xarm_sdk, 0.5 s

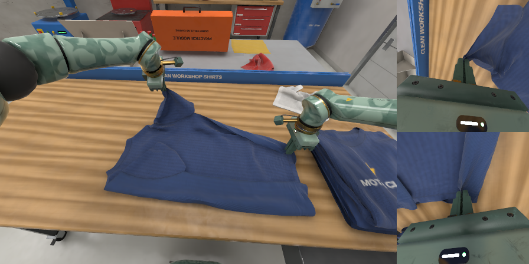R 515 -320 842, -2 0 -100, 100 0 -2, 3. L 713 175 968, 48 0 -88, -88 -4 -48, 2. Base. Head 3 49. Camera 160 4 1332, 66 3 -75, 5 -100 0
right.set_servo_cartesian([515.5, -319.5, 841.7, -178.7, 0.1, 90.3])
right.set_gripper_position(20)
left.set_servo_cartesian([713.3, 174.6, 967.9, -151.3, -1.3, -88.0])
left.set_gripper_position(16)
base.move(0.0, 0.0, 0.0)
head.move(2.8, 48.7)

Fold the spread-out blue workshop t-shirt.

right.set_servo_cartesian([532.3, -319.4, 871.6, -178.7, 0.1, 90.3])
right.set_gripper_position(3)
left.set_servo_cartesian([725.3, 173.7, 976.7, -147.5, -1.2, -88.1])
left.set_gripper_position(0)
base.move(0.2, 0.0, 0.0)
